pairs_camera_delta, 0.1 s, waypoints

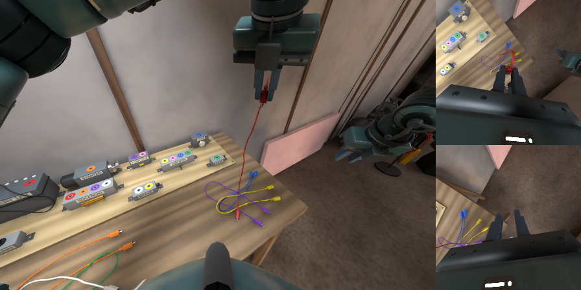R 383 37 437, 11 46 88, 97 16 -20, 26. L 97 -108 300, 15 51 84, 93 22 -30, 13. Base. Head 0 38. Camera 512, 0 -79 -62

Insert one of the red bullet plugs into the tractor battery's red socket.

R: position x=-1 y=+0 z=+0 | L: position x=+22 y=-62 z=-33 rotation rx=+10.9 ry=+2.8 rz=-3.2 grip=-13 | base forward=-1 left=+0 turn_left=+0.0 | head pan=+0.7 tilt=-0.2
